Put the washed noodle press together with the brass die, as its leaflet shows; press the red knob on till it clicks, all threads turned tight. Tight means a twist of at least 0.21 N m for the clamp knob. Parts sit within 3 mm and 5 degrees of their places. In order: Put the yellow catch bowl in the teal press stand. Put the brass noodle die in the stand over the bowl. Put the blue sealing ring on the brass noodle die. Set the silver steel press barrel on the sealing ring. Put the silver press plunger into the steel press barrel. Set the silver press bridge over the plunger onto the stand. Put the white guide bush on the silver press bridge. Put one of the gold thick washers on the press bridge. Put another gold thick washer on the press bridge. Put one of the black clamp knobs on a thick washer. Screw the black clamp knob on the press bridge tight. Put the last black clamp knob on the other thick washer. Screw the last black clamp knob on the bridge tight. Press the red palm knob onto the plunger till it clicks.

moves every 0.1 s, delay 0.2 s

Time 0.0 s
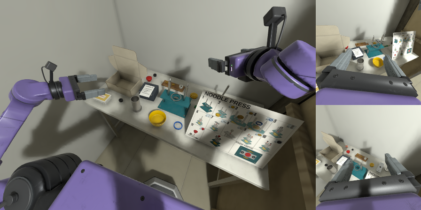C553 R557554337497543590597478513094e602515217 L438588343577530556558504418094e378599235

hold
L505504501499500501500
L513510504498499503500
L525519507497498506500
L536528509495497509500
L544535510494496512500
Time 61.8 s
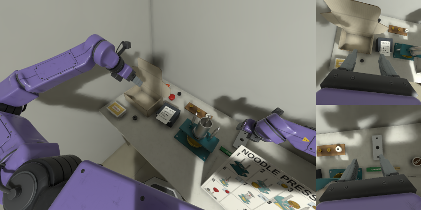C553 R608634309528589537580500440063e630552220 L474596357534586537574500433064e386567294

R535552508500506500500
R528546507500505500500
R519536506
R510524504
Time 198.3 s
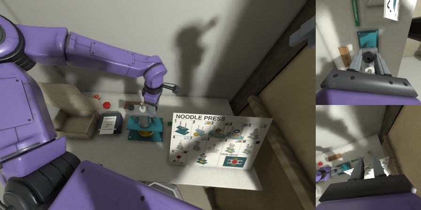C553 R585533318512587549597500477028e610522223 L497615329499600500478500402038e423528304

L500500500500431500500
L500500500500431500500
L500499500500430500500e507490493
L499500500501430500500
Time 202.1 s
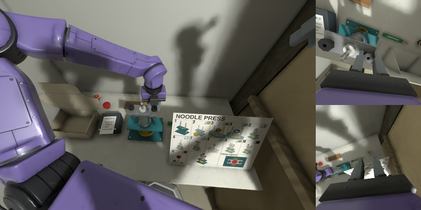C553 R585533318512587549597500477028e610522223 L496615328499600501600501497029e427522299

L500500500499570501500
L500500500499570501500
L501500500499569501500e498507505
L501500500499569501500
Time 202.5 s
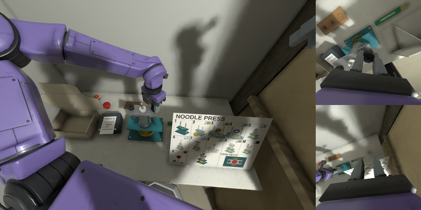C553 R585533318512587549597500477028e611522223 L496615329500600501565501424029e424525302

L501500500499569501500
L501500500499570501500
L501500500499570501500
L501500500499570501500e499504503
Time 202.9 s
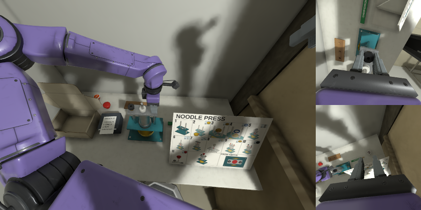C553 R585533318512587549597500477028e611522223 L497615329500600501487501401029e423528304

L501500500499569501500
L501500500499569501500
L500500500499569501500
L500500499499568501500
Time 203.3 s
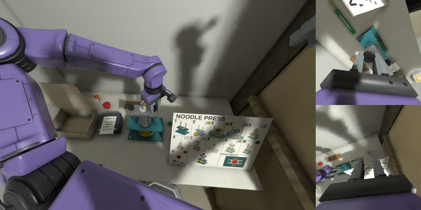C553 R585533318512587549597500477028e611522223 L497615329500600501418500443029e422530305

L500500499499560501500
L500500499499549501500e502500501
L500500499499530501500
hold
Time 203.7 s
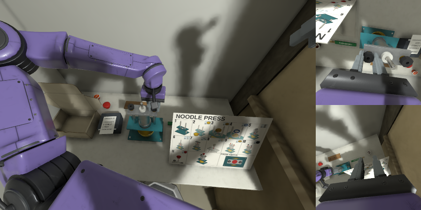C553 R585533318512587549597500477028e610522223 L496615329500600500402500520029e420532306

L500500500500504501500
hold
hold
L500500500500500501510
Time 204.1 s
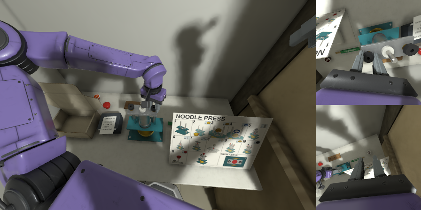C553 R585533318512587549597500477028e610522223 L497615329500600500410500544029e420532306

L500500500500500501509
hold
hold
L500500499500499500500
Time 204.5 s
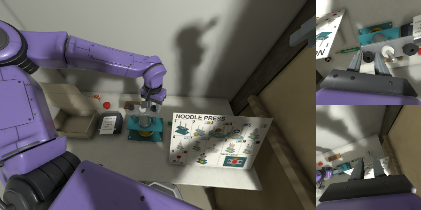C553 R585533318512587549597500477028e610522223 L497615329500600500410500545038e421532306

L500500499500489500500
L500500500500476500500
L500500500500460500500
L500500500500450500500
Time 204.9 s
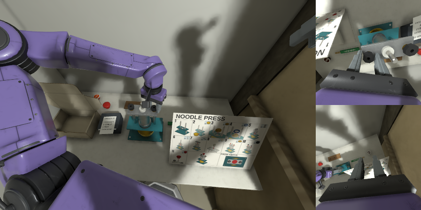C553 R585533318512587549597500477028e610522223 L497615329500600500410500544038e421532306

L500500500500451500500
L500500500500459500500
L500499500500474500500
hold
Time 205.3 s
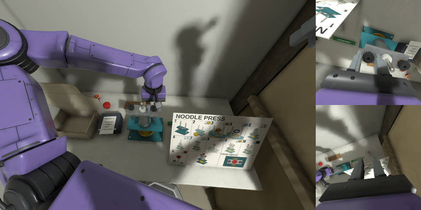C553 R585533318512587549597500477028e610522223 L497615328499600500400499498038e421531306

hold
L500500500500500500462
hold
hold
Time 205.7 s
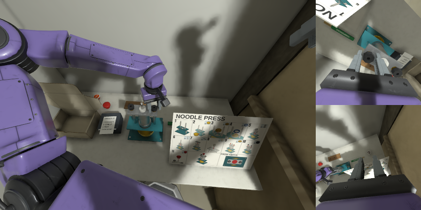C553 R585533318512587549597500477028e610522223 L497615329499600500405499468038e421531306

hold
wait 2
L500500500500512500500
L500500500500523500500
L500500500500532500500e500500500
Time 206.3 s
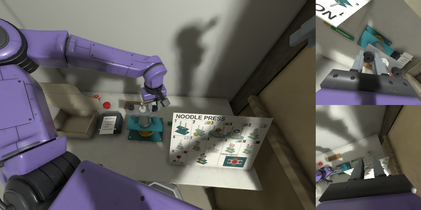C553 R585533318512587549597500477028e610522223 L497615329499600500405499469029e421531306

L500500500500533500500
L500500500500524500500
hold
hold
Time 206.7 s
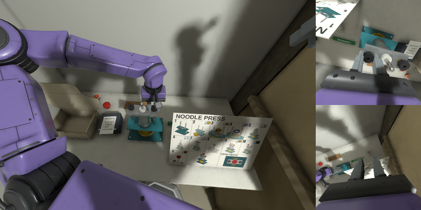C553 R585533318512587549597500477028e610522223 L496615329499600500400499503029e421531306

hold
hold
L500500500500510500500
L500500500500518500500
L500500500500523500500
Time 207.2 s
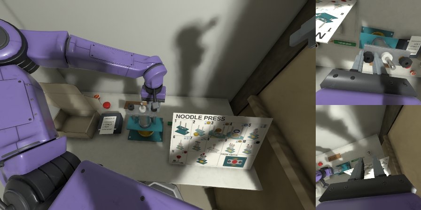C553 R585533318512587549597500477028e610522223 L496615329499600500400499509029e421531306

L500500500500521500500
L500500500500514500500
hold
hold
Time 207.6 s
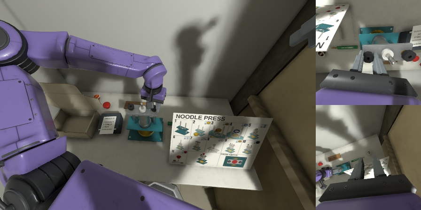C553 R585533318512587549597500477028e610522223 L496615329499600500405499531029e421532306

hold
L500500500500503500510
L500500500500502500509
hold
hold
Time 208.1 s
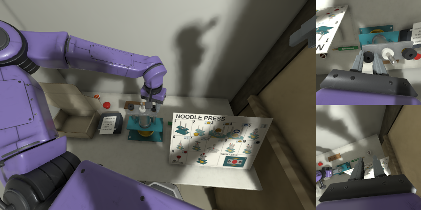C553 R585533318512587549597500477028e610522223 L496615329500600500406499533029e421532306

hold
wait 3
L500500500500487500500
L500500500500472500500
L500500500500454500500
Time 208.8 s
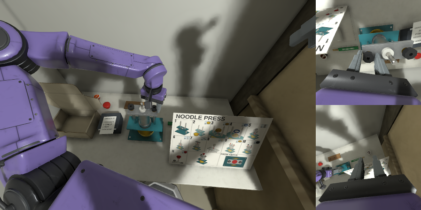C553 R585533318512587549597500477028e610522223 L496615329500600500406499535038e421532306

L500500500500442500500e503494497
L500500500500435500500
L500500500501432500500
L500499499501431500500
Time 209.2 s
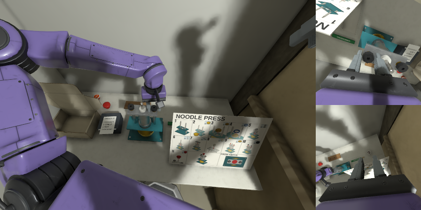C553 R585533318512587549597500477028e610522223 L496615329499600500402499480038e421531306

L500500499501431500500
L500500500500431500500e504493496
L500500500500431500500
L500499500501431500500
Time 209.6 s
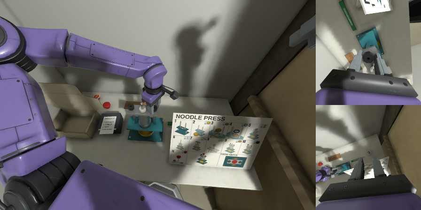C553 R585533318512587549597500477028e610522223 L496615328499600500448500415038e422530305

L500500500501431500500
L500500500501432500500
L500500500500431500500e506492494
L500500500500431500500
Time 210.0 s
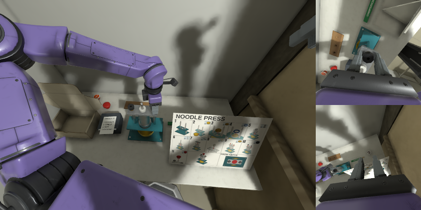C553 R585533318512587549597500477028e610522223 L496615329499600500528500404038e424527304

L500500500501433500500
L500499500501441500500
L500499499501453500500
L500500500500470500500
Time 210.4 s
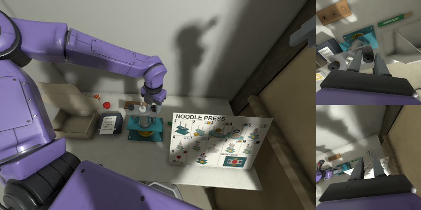C553 R585533318512587549597500477028e610522223 L496615329499600500589501455038e426524302

hold
hold
hold
hold
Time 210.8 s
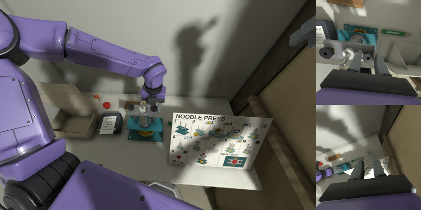C553 R585533318512587549597500477028e610522223 L497615329500600500599500488038e427523301

L500490500
L500479501
L501468508501497501500
L501465515503493502500
L498473523505487504500e510488490
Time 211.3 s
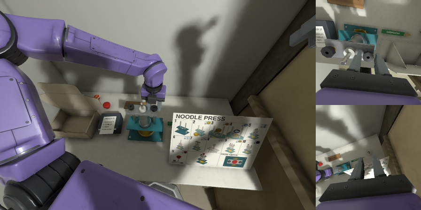C553 R585533318512587549597500477028e610522223 L497612329500600500599500488038e426522299

L492485528506483505500e512490492
L482499535507480505500e510494497
L472508542507480505500
L464516547507481505500
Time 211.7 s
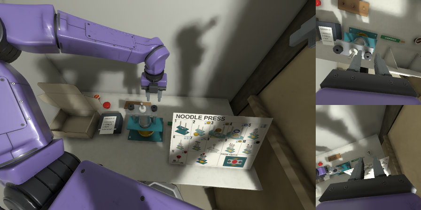C553 R585533318512587549597500477028e610522223 L496603335496600504600504500038e428519296

L460520548507482505500
L460522544508482505500
L461522539508481505500
L460523533508480505500
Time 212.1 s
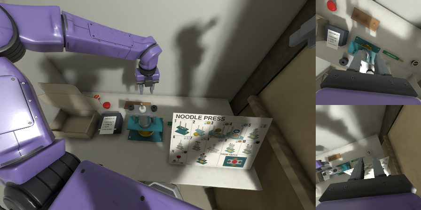C553 R585533318512587549597500477028e610522223 L487606348489599510597509521038e430520298

L458524530508479505505
L455526526508479506500e503507508
L452528524509479506506e503507508
L449531520509480506500e501509508
